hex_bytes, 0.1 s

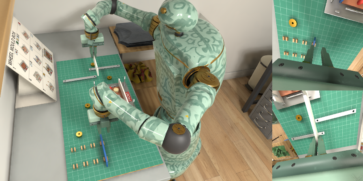R -183 737 999, 0 100 0, -96 0 -29, 5. L -84 779 547, 0 100 0, 96 0 29, 24. Base. Camera 867, 4 70 71, 100 -6 0

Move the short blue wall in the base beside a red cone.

800800800800800800FFF94B8387B9800800800C89800800800
